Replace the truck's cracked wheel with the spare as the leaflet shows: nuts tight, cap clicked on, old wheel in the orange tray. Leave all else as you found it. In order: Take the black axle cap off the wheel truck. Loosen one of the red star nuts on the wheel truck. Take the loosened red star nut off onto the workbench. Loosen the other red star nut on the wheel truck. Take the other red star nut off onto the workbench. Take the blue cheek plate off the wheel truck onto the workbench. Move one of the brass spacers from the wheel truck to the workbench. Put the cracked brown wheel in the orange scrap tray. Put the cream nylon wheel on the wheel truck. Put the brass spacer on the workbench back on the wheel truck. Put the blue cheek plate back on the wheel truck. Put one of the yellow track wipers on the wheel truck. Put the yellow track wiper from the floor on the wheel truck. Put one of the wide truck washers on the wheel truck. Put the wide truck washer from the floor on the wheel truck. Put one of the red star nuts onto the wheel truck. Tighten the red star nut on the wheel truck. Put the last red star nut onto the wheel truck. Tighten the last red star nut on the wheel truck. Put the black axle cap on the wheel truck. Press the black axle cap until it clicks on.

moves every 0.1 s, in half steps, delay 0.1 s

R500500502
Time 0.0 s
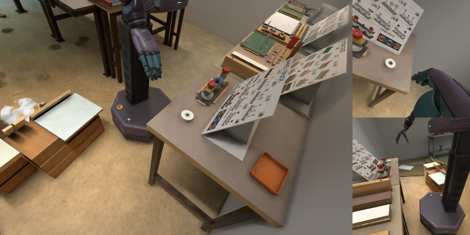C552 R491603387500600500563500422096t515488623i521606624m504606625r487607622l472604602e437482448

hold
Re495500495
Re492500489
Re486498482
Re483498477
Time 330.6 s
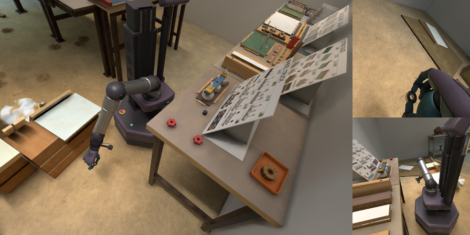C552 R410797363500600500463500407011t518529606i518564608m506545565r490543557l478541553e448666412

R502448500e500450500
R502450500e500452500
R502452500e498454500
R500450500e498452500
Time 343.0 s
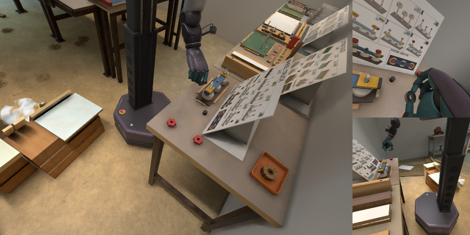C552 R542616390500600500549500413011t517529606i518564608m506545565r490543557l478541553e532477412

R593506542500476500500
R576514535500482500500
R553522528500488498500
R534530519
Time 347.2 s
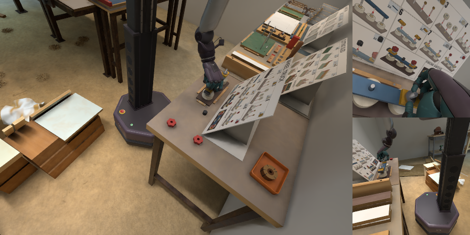C552 R562632400500600500563500422011t518529607i518563608m506545565r490543557l478541553e549494416

Rt500496500i500503500
R498498500t500494501i500505500
Rt499491500i499510500m500499504r500500503l500499502
Rt499494500i499508500m500500506r500500504l501498503
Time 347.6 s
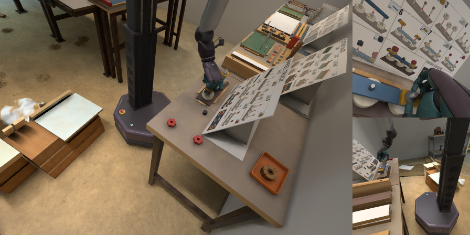C552 R562632400500600500563500422016t518525607i518567608m506545565r490543557l478541553e549493416

Rt499497499i499504500m500500506r500500504l501499505
Rm500499505r500497504
Rr500498504l500500503
Rm500499502r500498503
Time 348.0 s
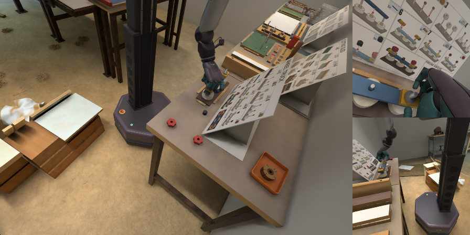C552 R562632400500600500563500422025t517519606i517574608m506544572r490542562l479539557e549493416

Rm500500501r500500502l500500502
R498496502
R498488502
R498480502
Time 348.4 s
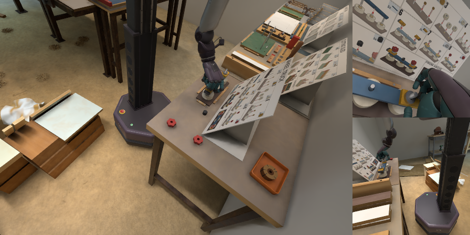C552 R562632400500600500563500422024t517519606i517574608m506543574r490540565l479539560e549493416

R498468500
R498456500
R496442499
R498436500
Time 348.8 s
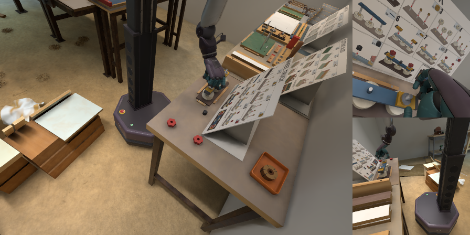C552 R562626400500600500563500422025t517519606i517574608m506543574r490540566l479539560e548489417

R498450502
hold
hold
R498498500
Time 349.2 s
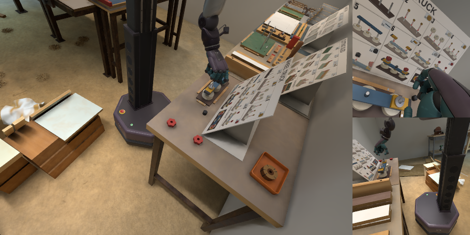C552 R562619400500600500563500422025t517519606i517574608m506543574r490540566l479539560e545480420

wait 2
Rt500500501i500501502m500500501
Rt500496508i500508510m499501512
Rt502486516i502519516m498514535
Rt499475515i504524513m499537546
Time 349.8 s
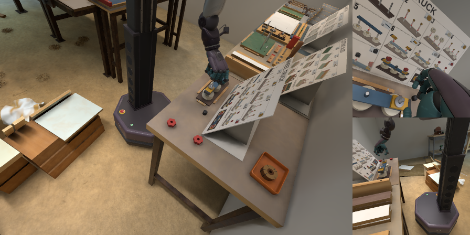C552 R562619400500600500563500422030t517517612i516580616m506543582r490540566l479539560e545480420

Rt499474508i506520505m501557536
Rt498483501i505510500m502546515
Rt498493499i503505500m502528502
hold
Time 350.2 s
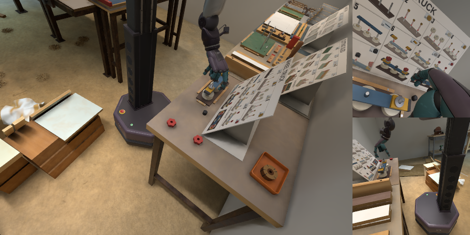C552 R562619400500600500563500422096t516489623i523604624m506600626r490540566l479539560e545480420

hold
hold
R494486487498496500500t500510502i500492502m500494500
R490474472498490500500t500516501i500483501m500488499
R484464443500486500500m500489500
